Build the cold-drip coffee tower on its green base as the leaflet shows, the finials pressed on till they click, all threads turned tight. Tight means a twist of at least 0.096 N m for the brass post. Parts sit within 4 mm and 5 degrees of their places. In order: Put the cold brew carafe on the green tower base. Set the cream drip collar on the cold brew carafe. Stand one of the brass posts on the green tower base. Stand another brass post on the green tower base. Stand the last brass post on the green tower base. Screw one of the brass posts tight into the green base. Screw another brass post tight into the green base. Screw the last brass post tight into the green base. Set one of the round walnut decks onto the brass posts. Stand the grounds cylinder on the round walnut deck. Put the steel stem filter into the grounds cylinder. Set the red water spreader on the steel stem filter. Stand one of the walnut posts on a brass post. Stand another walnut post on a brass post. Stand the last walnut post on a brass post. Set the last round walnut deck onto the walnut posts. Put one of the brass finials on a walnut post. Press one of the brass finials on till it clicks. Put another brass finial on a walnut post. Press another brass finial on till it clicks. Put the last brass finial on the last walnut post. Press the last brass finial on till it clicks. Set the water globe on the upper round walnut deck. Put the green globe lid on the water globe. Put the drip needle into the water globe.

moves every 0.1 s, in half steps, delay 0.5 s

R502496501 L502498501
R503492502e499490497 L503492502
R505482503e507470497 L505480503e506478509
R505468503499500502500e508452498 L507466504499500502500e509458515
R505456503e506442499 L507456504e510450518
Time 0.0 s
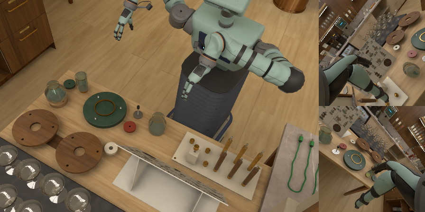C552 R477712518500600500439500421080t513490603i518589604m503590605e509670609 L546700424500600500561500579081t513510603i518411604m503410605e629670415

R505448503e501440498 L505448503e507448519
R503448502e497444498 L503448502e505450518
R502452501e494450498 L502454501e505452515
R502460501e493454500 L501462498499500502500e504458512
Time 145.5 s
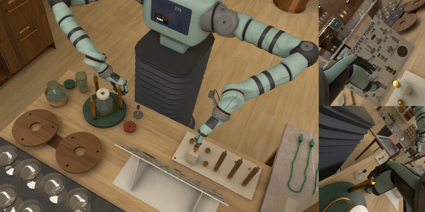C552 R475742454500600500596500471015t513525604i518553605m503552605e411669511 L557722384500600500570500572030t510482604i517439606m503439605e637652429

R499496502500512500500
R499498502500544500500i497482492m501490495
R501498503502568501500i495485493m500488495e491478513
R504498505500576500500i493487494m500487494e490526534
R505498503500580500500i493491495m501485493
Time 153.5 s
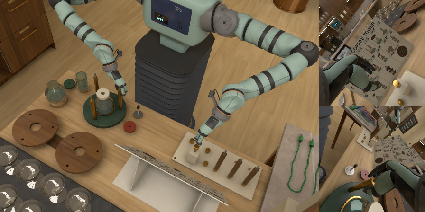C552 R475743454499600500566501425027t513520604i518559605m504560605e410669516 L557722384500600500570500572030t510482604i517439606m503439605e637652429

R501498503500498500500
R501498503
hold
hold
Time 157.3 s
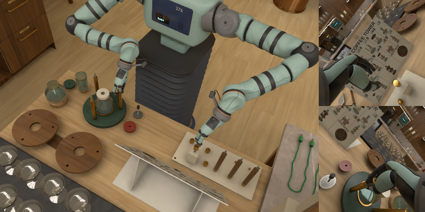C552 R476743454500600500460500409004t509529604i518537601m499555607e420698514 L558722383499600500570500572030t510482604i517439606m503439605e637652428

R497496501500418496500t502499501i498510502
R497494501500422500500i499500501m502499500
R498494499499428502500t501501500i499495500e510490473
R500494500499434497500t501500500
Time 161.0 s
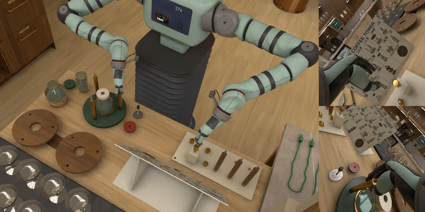C552 R476743453501600501483501402001t498532601i519541604m501550606e414689518 L558722383500600500570500572030t510482604i517439606m503439605e637652429

hold
hold
R491492504502498501500t518522491m505485493
R491492504502496501500t510511498i499494497m503493498
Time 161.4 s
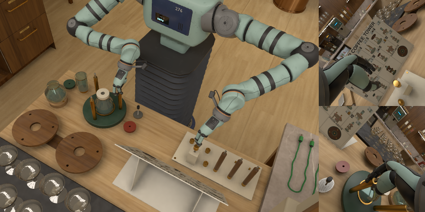C552 R476743453501600499445500417000t496535600i518538603m503552606e423701512 L558723383500600500570500572030t510482604i517439606m503439605e637652428

R491492506503488502500t501500500i500501500m499500500
R491494506502456504500t500499500m497500499e466456512
R492494505501426503500t500498500i499502500m499501499
R491494504502414501500t500498500i500502500m499501499
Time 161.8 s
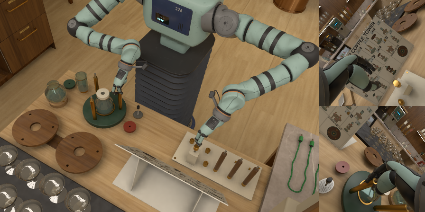C552 R476743453501600499444499417000t495536599i518538603m499550606e424702512 L558723383500600500570500572030t510482604i517439606m503439605e637652429

R491494504500410500500t501497500i500503500m499503500
R491496504500408500500t508490502i501513500m501507499
R492496502500408500500t513487504i499517500m502507499e475418503
R494496501499410497500t514489504i499519499m503505499
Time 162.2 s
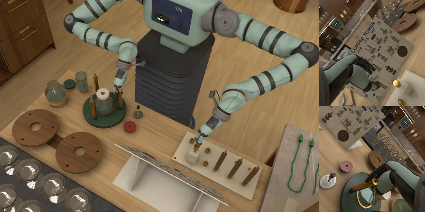C552 R476743453500600500464500407000t494534600i519540604m499552607e421698514 L558722383500600500570500572030t510482604i517439606m503439605e637652429

R499494502499418497500t510494503i497513500m503502500
R500492500498450499500t506498501i499503501
R500492500498482499500i499497501
Rt502500500
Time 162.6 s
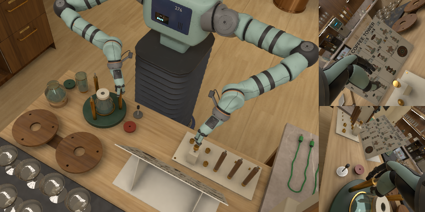C552 R475743454499600501532501405013t498528601i520549604m499557606e411683520 L557722384500600500570500572030t510482604i517439606m503439605e637652428

hold
hold
Rt501500500
R502484501t501498500i500502500m500501500
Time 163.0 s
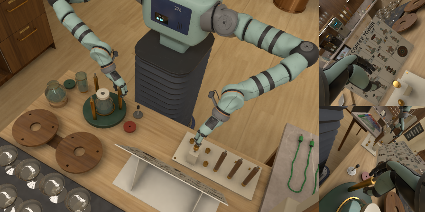C552 R474743454499600500571500430030t511519604i517563605m503560605e410668515 L557723383500600500570500572030t510482604i517439606m503439605e637652429

R501458503
R498436503
R494424506500504500500
R482430513500510500500
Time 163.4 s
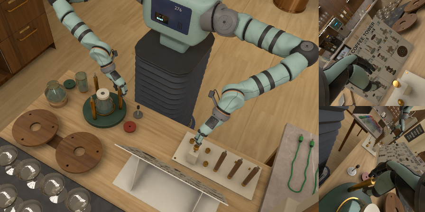C552 R474742454500600500572500431028t512519604i517560605m503560605e410667515 L557722384500600500570500572030t510482604i517439606m503439605e637652429

R467448522501518498500
R451470528501524498500
R442486534500528500500
R439494537500532500500
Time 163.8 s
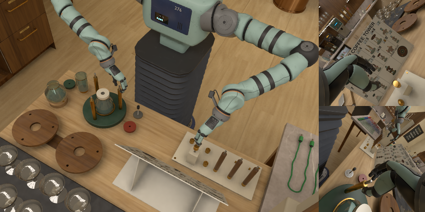C552 R474732454500600500572500430031t513517604i517562605m503561605e409661516 L557722384500600500570500572030t510482604i517439606m503439605e637652429

R439498537501532498500
R441506536500532500500
R442516534502530501500
R451524528502526501500
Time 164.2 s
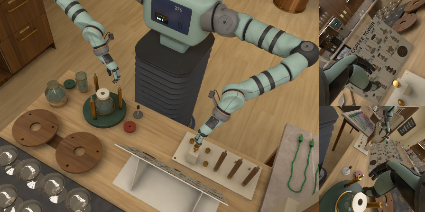C552 R466723458500600500560500420032t513517604i517562605m503561605e406652526 L557722384500600500570500572030t510482604i517439606m503439605e637652429

R468532520500518500500
R485528512500494500500e501498498 Le497502498
R494514506502460501500
R499500502502440501500
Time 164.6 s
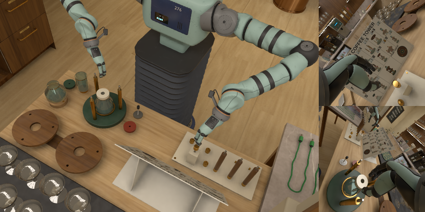C552 R452724466501600500538499408032t513517604i517562605m503561605e405651543 L557722384500600500570500572030t510482604i517439606m503439605e637652429

R498496499499432502500e498500480
R500496500499418502500
R503496502499406497500
R503496499499398497500
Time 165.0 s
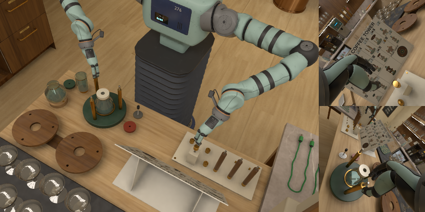C552 R446730470501600501537500407032t513517604i517562605m503561605e405652548 L557722384500600500570500572030t510482604i517439606m503439605e637652428

R503496499498394499500
R502496501500392500500
R502498501500394500500
R502498501500394500500e521508411
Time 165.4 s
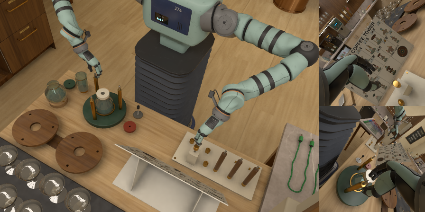C552 R446730470499600501581501442032t513517604i517562605m503561605e405651543 L557722384500600500570500572030t510482604i517439606m503439605e637652429

R502496501501394503500
R501496503500394504500
R501498503498392503500
R499498502499392502500e529490436
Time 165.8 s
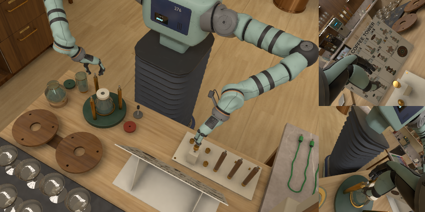C552 R446730470501600500598499519032t513517604i517562605m503561605e405659530 L557722384500600500570500572030t510482604i517439606m503439605e637652429

R499498502500394504500
R499498502500394504500
R499496502498394503500
R499498502496394502500
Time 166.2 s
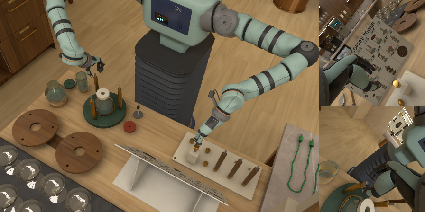C552 R446730470502600500554499584032t513517604i517562605m503561605e410660513 L557722384500600500570500572030t510482604i517439606m503439605e637652429

R499498502499394502500
R498498503499394502500
R499498502497406501500
R499498502499446502500
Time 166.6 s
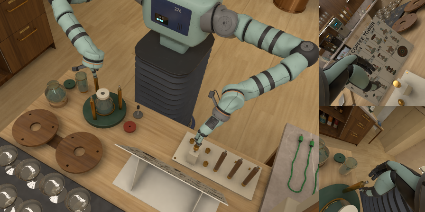C552 R446730470501600501475500597032t513517604i517562605m503561605e415659502 L557722383500600500570500572030t510482604i517439606m503439605e637652429

R499498502499484502500
hold
hold
R499514502
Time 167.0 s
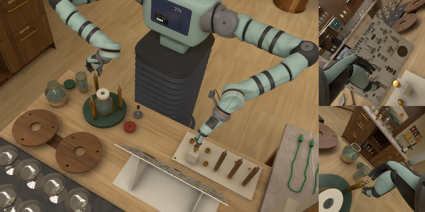C552 R446730470501600500413501549032t513517604i517562605m503561605e415662502 L557722384500600500570500572030t510482604i517439606m503439605e637652429

R499530502
R498536503
R498538503
R501534503
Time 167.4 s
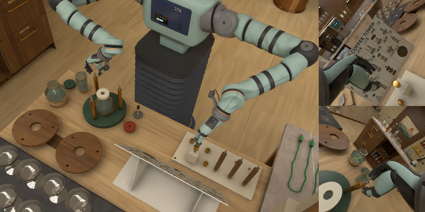C552 R446730470500600500406500535032t513517604i517562605m503561605e414664505 L557722384500600500570500572030t510482604i517439606m503439605e637652429

R501526503
R501514503
hold
hold
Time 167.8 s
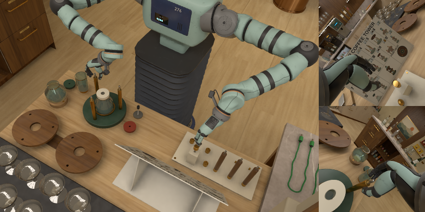C552 R446737470500600500406500535032t513517604i517562605m503561605e414670505 L557722384500600500570500572030t510482604i517439606m503439605e637652429

hold
Rt500505500i500496500m501495500
hold
Rt500505500m500494500
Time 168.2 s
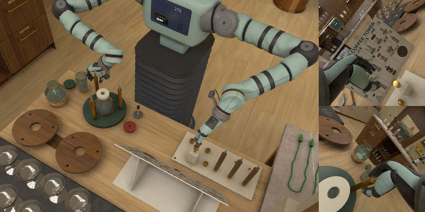C552 R446742470500600500406500535032t513517604i517562605m503561605e415675505 L557722384500600500570500572030t510482604i517439606m503439605e637652429

Rt500504500i500496500m500494500
Rt500504500i500496500m500495500
Rt500504500m500494499
Rt500504500i500496500m500494499
Rt500504500i500496500m500497500
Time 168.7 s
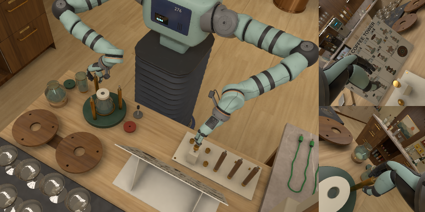C552 R446742470500600500406500535024t513521604i517559605m504557605e415675506 L557722384500600500570500572030t510482604i517439606m503439605e637652429

Rt500499500m500501500
Ri500496501m500501500
Rt500506498i500498499m500497498
Rt501513496i500494497m500494498
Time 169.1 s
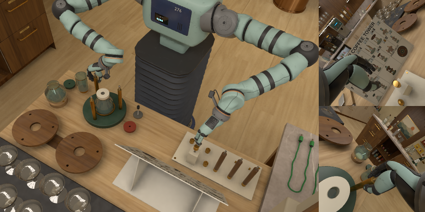C552 R446742470500600500406500535015t513525604i517555605m503551605e415675506 L557722384500600500570500572030t510482604i517439606m503439605e637652429

Ri500494497
hold
R499498502500522500500
R499498502500564500500
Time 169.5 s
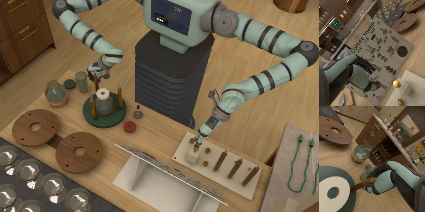C552 R446742470500600500406500535015t513525605i517552606m503551606e415675506 L557722384500600500570500572030t510482604i517439606m503439605e637652429

R499498502500592500500
R498498503501598498500t501512496i499493498m501495498
R498496503501600498500t501514496i499492498
R500496504500600500500t501515495i499491497m501494497
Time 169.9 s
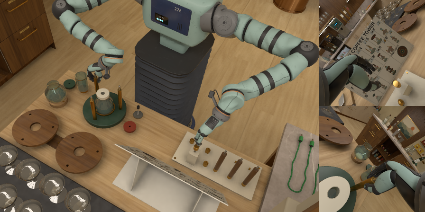C552 R446742470500600500407500537011t513527604i518552605m503550605e415675506 L557722384500600500570500572030t510482604i517439606m503439605e637652429

R500496504500600500500
R500498504500600500500
R500496504500600500500
R500496504498600499500
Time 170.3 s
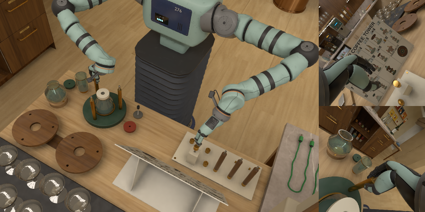C552 R446743470500600500451500587011t513527604i518552605m503550605e417670501 L557723383500600500570500572030t510482604i517439606m503439605e637652429

R501496503499600497500
R501496506501600498500
R501496506500600500500
R501496503498600499500
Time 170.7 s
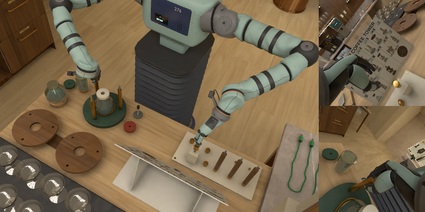C552 R446743470500600500526500597011t513527604i517551605m504550605e415668504 L557722384500600500570500572030t510482604i517439606m503439605e637652429

R501496503498600499500
R502496504498600499500
R502496504498600499500e492476568
R501496503500600500500
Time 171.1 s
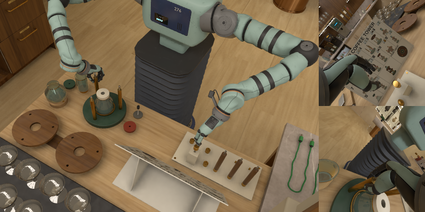C552 R446743470500600501586500551011t513527604i517551605m504550605e409668516 L557722384500600500570500572030t510482604i517439606m503439605e637652429

R501498503500592500500
R501498503498580499500
R503496502498570499500e500494526
R505496503498570499500e503538544
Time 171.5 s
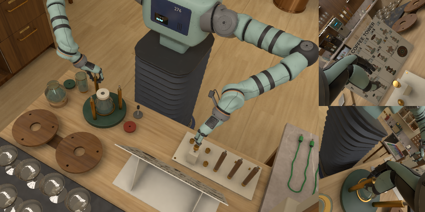C552 R446743470500600501597500476011t513527604i517551605m504550605e405667534 L557722384500600500570500572030t510482604i517439606m503439605e637652429

R505498503498576499500e507572552
R503498502499586502500t503516495i500492498
R502496501499594502500
R502496501499598502500
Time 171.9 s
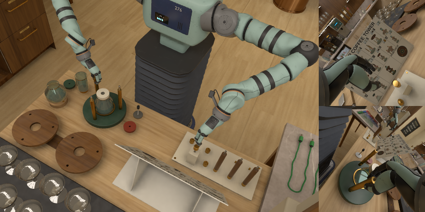C552 R446743470500600501561501421011t513527604i517552605m504550605e405660542 L557722384500600500570500572030t510482604i517439606m503439605e637652429

R500496500499600502500
R501496498498588503500
R503496499498550503500
R502496501
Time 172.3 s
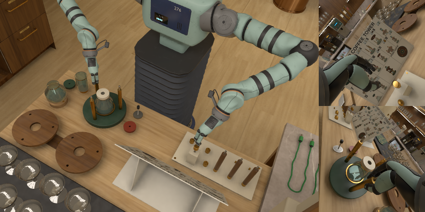C552 R446743470501600502504502400011t512528604i517552605m504551605e406671551 L557722384500600500570500572030t510482604i517439606m503439605e637652429

hold
Rt503515495i500492497m500493497
Rt503510497i500495498m500494498
hold
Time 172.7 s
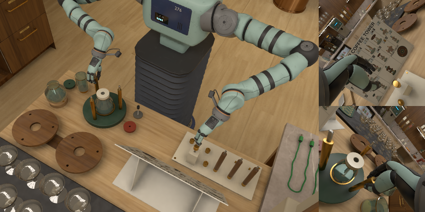C552 R446743470501600500441501419011t513528604i518551605m504550605e410688546 L557722384500600500570500572030t510482604i517439606m503439605e637652429

Rt503511496
R502494501t502513496i499494498
Rt502515495i499492497m500493497
Rt502516495
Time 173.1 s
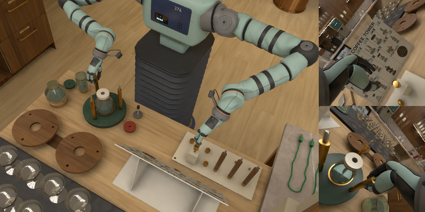C552 R446743470501600500439500421010t513528604i518551605m504550605e410690544 L557722384500600500570500572030t510482604i517439606m503439605e637652429

hold
Rt502512496i499494498m500495497
R502496501500498500500t501505498i500497499m500498499
R502496501500492500500t500499500i501500500m501500500
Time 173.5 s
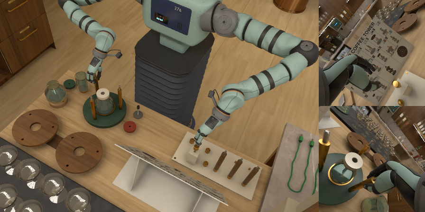C552 R446742470501600500439500421011t514527604i518552605m504550605e410690544 L557722384500600500570500572030t510482604i517439606m503439605e637652429

R502496501500462500500t500499500i500501500m500501500
R503496502500420500500t500499500i500502500m500502500
R502498504500398500500t500498500i500503500m500502500
R501498506499392497500t500496500i500504500m500504500
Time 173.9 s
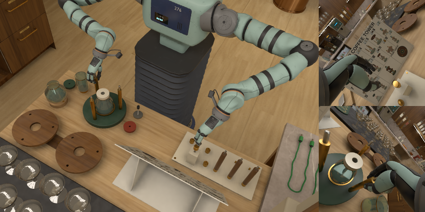C552 R446742470501600500439500421011t513527604i518552605m503550605e410690544 L557722384500600500570500572030t510482604i517439606m503439605e637652429

R500496504499402497500i500502500e486420496
R499494502497416498500t500498500m500503499
R497496501498424499500m500503500
R496496500500428500500i500501500m500502500
